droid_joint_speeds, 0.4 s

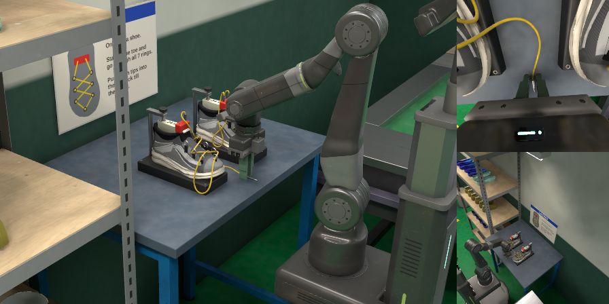R joints -13 7 114 0 59 12, 350 -2 12, 0 0 -100, 1 -100 0, 14. Torso joints 302. Base. Camera -530 1361 859, 51 -74 -44, -82 -58 3

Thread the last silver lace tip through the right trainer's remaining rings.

[0.00, 0.00, -0.01, 0.00, 0.01, -0.01, 1.00, 0.000, 0.000, 0.000, 0.000]
